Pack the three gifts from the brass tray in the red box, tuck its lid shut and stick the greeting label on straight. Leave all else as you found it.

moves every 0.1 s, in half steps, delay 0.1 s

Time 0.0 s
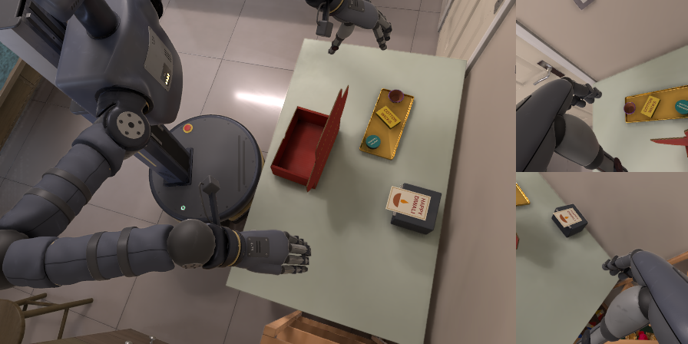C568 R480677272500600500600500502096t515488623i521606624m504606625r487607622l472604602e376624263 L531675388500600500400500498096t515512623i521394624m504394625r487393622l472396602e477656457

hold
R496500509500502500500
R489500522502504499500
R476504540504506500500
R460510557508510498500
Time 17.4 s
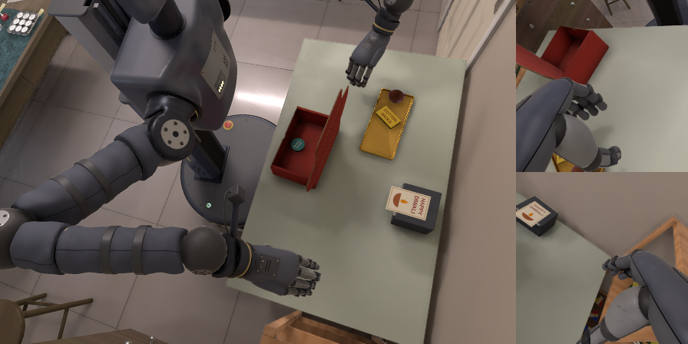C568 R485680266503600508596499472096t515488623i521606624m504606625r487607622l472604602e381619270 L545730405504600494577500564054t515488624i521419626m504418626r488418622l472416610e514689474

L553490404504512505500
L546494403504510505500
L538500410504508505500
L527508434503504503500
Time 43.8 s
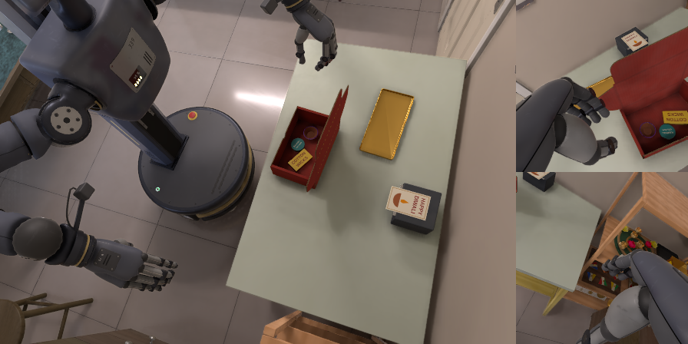C568 R413680268507599510591498460096t515491624i521602625m504604625r488604622l472603603e309623290 L504683387482595476409493542029t515475625i521432625m504431626r488431622l472429609e475672480

R580498439518476484500t500512500i500489500m500488500r500489500l501491504 L511506495
R587502443518476484500t500512500i500489500m500488500r500488500l501490503 L515508493
R598506463516480485500t500513500i500489500m500488500r500488500l500490502 L519508492
R601514487516484487500t500513500i500489500m500488500r500488500l500488501 L521508491
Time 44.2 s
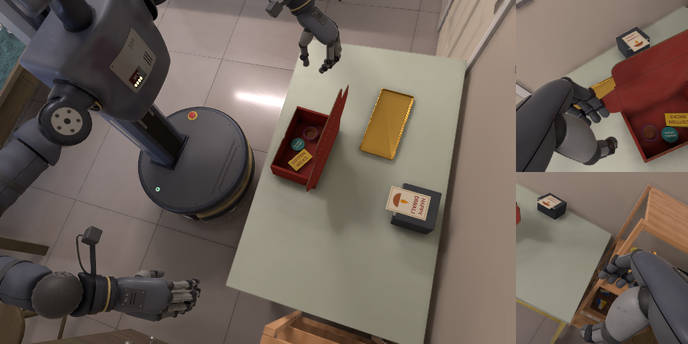C568 R434680256516595527597490477060t515509624i521583626m504585625r488585622l473587609e327649269 L507685386482595476409493542029t515475625i521432625m504431626r488431622l472429609e476673479

R596524516513490494500t500511500i500488500m500488500r500488500l500488500 L522510490
R589530542511498498500t500510500i500488500m500488500r500488500l500489500 L527512490
R583526563507502503500t500509500i500494500m500495500r500495500l500496500 L527512490
R575526575503504505500t500502500i500496500m500495500r500495500l500496500 L527510490
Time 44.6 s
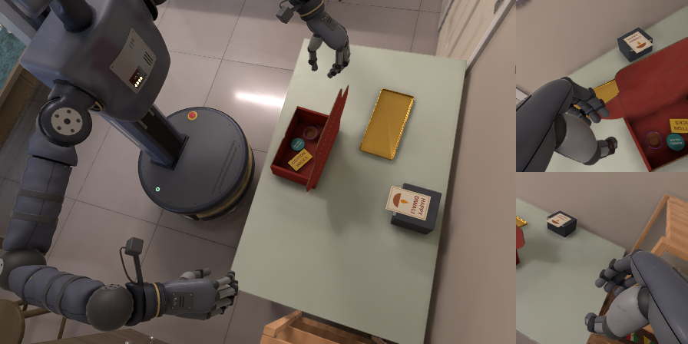C568 R451685262517592535597490480035t515521624i521571626m504572625r488572622l472574609e344669263 L512687383482595476409493542029t515475625i521432625m504431626r488431622l472429609e476673477

R571524580502508506500t500503500l500497500 L530510490
R569522581502508506500t500506499i500495499m500497499 L530508488
R568518582500508507500t500502500i500499500m500499500 L528508489
R568516582498510508500i500501500 L527508490
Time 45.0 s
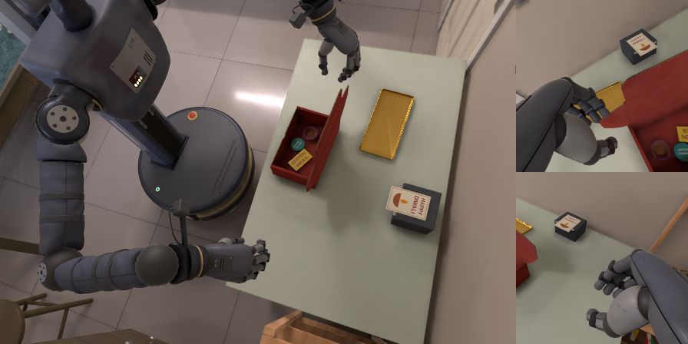C568 R466690279514592536597495475026t515527624i521567625m504568625r488569622l472571609e361679264 L518689381482595476409493542029t515475625i521432625m504431626r488431622l472429609e477674473

R569512584498510508500 L525510491500502500500
R570508583498508508500 L522510490
R570506583497508509500e598502530 L518508491
R570504583495510508500 L515508493
